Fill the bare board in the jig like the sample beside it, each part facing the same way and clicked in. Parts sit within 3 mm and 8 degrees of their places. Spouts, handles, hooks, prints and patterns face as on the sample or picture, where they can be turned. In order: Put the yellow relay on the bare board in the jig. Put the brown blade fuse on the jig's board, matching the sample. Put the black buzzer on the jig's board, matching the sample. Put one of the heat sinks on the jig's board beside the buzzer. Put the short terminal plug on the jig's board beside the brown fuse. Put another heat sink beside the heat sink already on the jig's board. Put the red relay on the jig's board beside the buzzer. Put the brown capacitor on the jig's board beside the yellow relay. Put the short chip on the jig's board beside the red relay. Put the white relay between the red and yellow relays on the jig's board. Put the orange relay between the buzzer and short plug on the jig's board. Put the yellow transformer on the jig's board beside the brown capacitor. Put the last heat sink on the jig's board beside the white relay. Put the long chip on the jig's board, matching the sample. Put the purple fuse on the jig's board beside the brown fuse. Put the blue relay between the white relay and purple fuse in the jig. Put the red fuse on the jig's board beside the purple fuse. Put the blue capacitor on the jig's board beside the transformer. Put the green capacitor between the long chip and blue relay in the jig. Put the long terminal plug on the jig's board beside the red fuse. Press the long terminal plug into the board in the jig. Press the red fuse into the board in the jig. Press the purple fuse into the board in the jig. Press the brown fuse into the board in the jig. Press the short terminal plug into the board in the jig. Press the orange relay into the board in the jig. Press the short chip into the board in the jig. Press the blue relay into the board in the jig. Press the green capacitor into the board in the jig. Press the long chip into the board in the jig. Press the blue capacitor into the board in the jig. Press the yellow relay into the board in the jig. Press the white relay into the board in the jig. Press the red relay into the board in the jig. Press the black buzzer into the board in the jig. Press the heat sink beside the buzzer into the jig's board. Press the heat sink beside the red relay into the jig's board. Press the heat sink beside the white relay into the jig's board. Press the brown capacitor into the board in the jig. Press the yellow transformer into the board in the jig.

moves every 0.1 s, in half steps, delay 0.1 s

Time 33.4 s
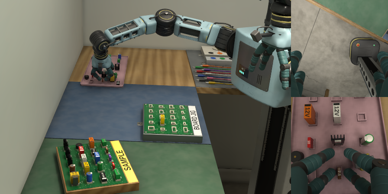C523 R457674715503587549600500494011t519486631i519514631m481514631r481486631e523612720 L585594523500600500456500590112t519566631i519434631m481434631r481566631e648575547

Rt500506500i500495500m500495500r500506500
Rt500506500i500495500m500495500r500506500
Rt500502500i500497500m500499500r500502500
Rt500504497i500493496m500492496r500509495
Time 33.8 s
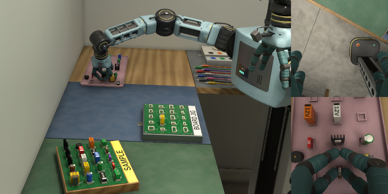C523 R457674715503587549600500494000t519494632i519508632m481510632r481491632e523612720 L585594522500600500456500590112t519566631i519434631m481434631r481566631e648575547

Rt500502498i500496497m500494497r500506496
R504480501r500506497
R507444498500496500500
R514416488500488500500
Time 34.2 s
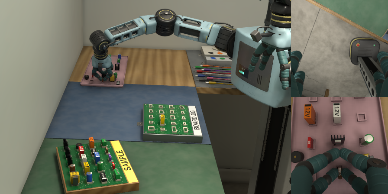C523 R457672715503587549600500495000t519494631i519507630m481509631r481491631e524610721 L585594523500600500456500590112t519566631i519434631m481434631r481566631e648575547

R526408475500472500500
R537426463500460500500
R542452457500454500500
R544476456500452500500
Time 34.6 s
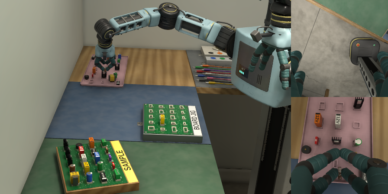C523 R460659711496587549600500508000t519494631i519507630m481509631r481491631e527605726 L585594523500600500456500590112t519566631i519434631m481434631r481566631e648575547

R543490453501452499500
R543496453501450499500
R545500452499450499500e515492525
R543500453499452499500
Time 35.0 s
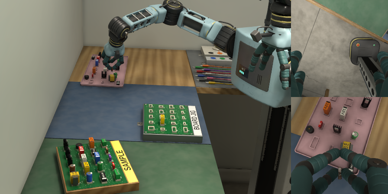C523 R468656702479587546591500540000t519494631i519507630m481509631r481491631e531602734 L585594523500600500456500590112t519566631i519434631m481434631r481566631e648575547

R545500454499452499500
R543500453500452500500
R543500453500450500500
R545500452499450499500
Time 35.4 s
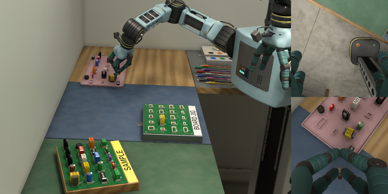C523 R475656693467586538576501565000t519494631i519507630m481509631r481491631e534602738 L585594523500600500456500590112t519566631i519434631m481434631r481566631e648575547

R545500452500450497500
R545498452499452499500
R545498452500452500500
R545498452500452500500
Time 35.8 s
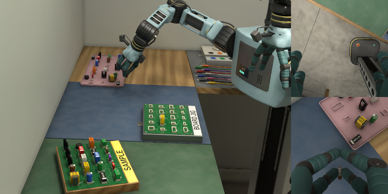C523 R482656684458587526553500585000t519494631i519507630m481509631r481491631e535603740 L585594522500600500456500590112t519566631i519434631m481434631r481566631e648575547

R545500452500450500500
R546500453499450499500e507496507
R546500453499450499500
R546500453499452499500
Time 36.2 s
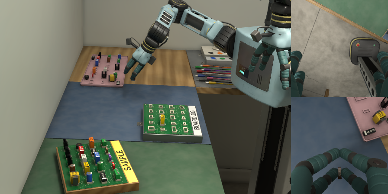C523 R490656675452587513525500597000t519494631i519507630m481509631r481491631e536603742 L585594522500600500456500590112t519566631i519434631m481434631r481566631e648575547

R548500451500452500500
R546500450500450500500
R546500450500450500500
R548500451499450499500
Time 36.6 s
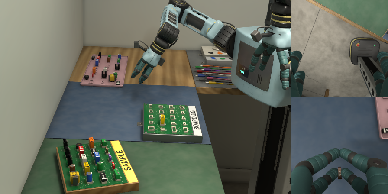C523 R498656666450586498496500600000t519494631i519507630m481509631r481491631e537603742 L585594522500600500456500590112t519566631i519434631m481434631r481566631e648575547

R548498451499450499500
R548498451499450499500
R548498451500450500500
R548500451500450500500e498492493
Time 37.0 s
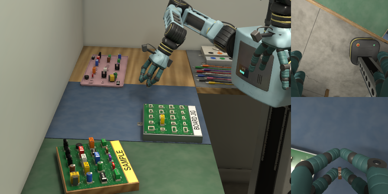C523 R506656657453587484467500594000t519494631i519507630m481509631r481491631e536603742 L585594522500600500456500590112t519566631i519434631m481434631r481566631e648575547

R549500453499450499500
R549500453499452499500
R549498453499452499500
R549500453499450499500
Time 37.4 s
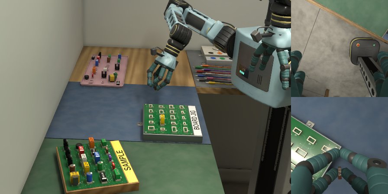C523 R514656648460587471441500580000t519494631i519507630m481509631r481491631e535601740 L585594522500600500456500590112t519566631i519434631m481434631r481566631e647575547

R549498453499450499500
R549498453499450501500
R549500453499450501500e489490476
R548500454499450499500e488492475
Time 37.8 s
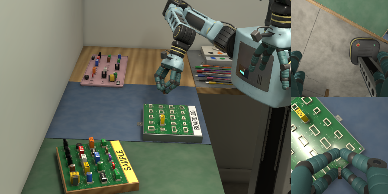C523 R523656639470587460419499559000t519494631i519507630m481509631r481491631e534600737 L585594522500600500456500590112t519566631i519434631m481434631r481566631e647575547

R549500456499450499500e488492472
R551502454499450499500e485494469
R551506454499450499500
R548508457499454499500
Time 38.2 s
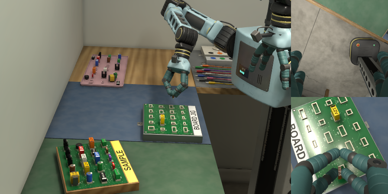C523 R532656631483587453405500533000t519494631i519507630m481509631r481491631e531599731 L585594522500600500456500590112t519566631i519434631m481434631r481566631e648575547

R541510462499458499500
R531506472499468501500
R519504485
hold
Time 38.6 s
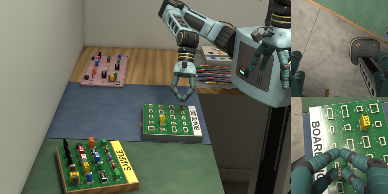C523 R538658625494587450401500511000t519494631i519507630m481509631r481491631e529599727 L585594522500600500456500590112t519566631i519434631m481434631r481566631e648575547

R504500501499498499500
hold
hold
R500502503500492500500
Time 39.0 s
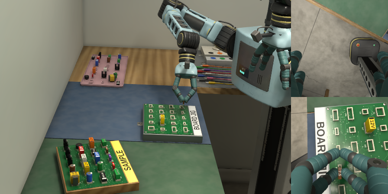C523 R539658624496586450400500508000t519494631i519507630m481509631r481491631e529599726 L585594522500600500456500590112t519566631i519434631m481434631r481566631e648575547

R500508500500484500500
R501522501500482500500
R501534501
R501538501
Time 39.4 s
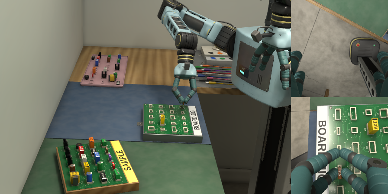C523 R539660624500586450400500500000t519494631i519507630m481509631r481491631e528602726 L585594522500600500456500590112t519566631i519434631m481434631r481566631e648575547

R501532501
R503524503
R501516501
R501510501
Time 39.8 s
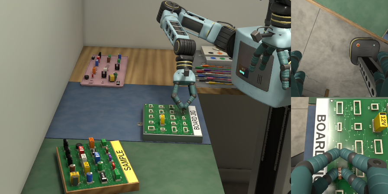C523 R539666624501586450400500499000t519494631i519507630m481509631r481491631e527604725 L585594522500600500456500590112t519566631i519434631m481434631r481566631e648575547

R500506503e500498500
Re501496499
hold
hold
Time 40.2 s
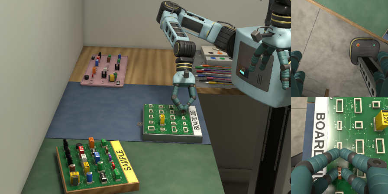C523 R539667624501586450400500499000t519494631i519507630m481509631r481491631e527603725 L585594522500600500456500590112t519566631i519434631m481434631r481566631e648575547

hold
Rt500500499i500498499m500497498r500504498
Rt500494500i500505500m500503499r500497499
Rt500486501i500513501m500511500r500489500
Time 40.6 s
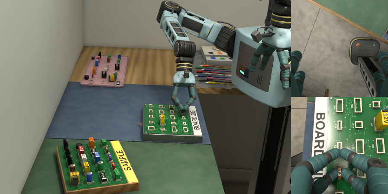C523 R539667624501586450400500499000t519494630i519507630m481509631r481491631e527603725 L585594522500600500456500590112t519566631i519434631m481434631r481566631e648575547

Rt500485501i500515501m500513500r500487500
hold
hold
Ri500502500m500502500
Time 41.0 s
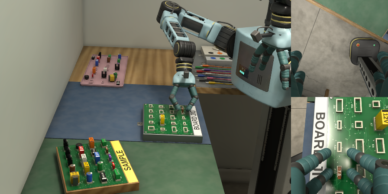C523 R539667624501586450400500499027t519478631i519521631m481521631r481479631e527603725 L585594522500600500456500590112t519566631i519434631m481434631r481566631e648575547

hold
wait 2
R501490501
R501472501
R485456516499506501500
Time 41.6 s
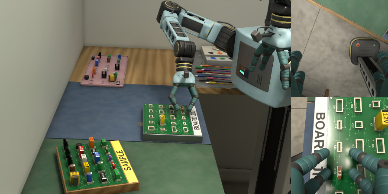C523 R539666624501586450400500499029t519477631i519522631m481522631r481478631e527603726 L585594522500600500456500590112t519566631i519434631m481434631r481566631e648575547

R458452543500520500500
R429460568500532500500
R413472583500540500500
R404486589500542500500e541526579
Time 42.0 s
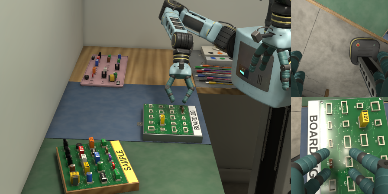C523 R533659629496586450400500508029t519477631i519522631m481522631r481478631e530603733 L585594522500600500456500590112t519566631i519434631m481434631r481566631e648575547

R402494592500544500500e544528573
R400498593500546500500
R400500593501546501500
R400500593503546500500
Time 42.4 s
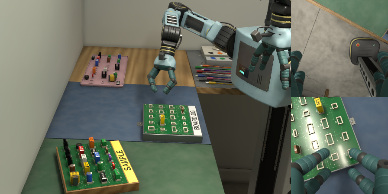C523 R513657646482586452407501537029t519477631i519522631m481522631r481478631e540610749 L585594522500600500456500590112t519566631i519434631m481434631r481566631e648575547

R400500593503546500500
R400500593503546500500
R400500593501546501500
R402500594501546501500
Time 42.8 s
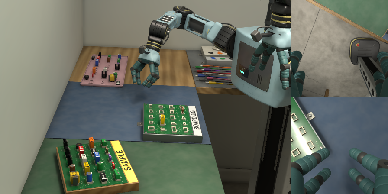C523 R496657662471586459420501560029t519477631i519522631m481522631r481478631e545615754 L585594523500600500456500590112t519566631i519434631m481434631r481566631e648575547

R402500594501546501500
R403500593501546501500
R402500594501546501500
R403502593501546501500
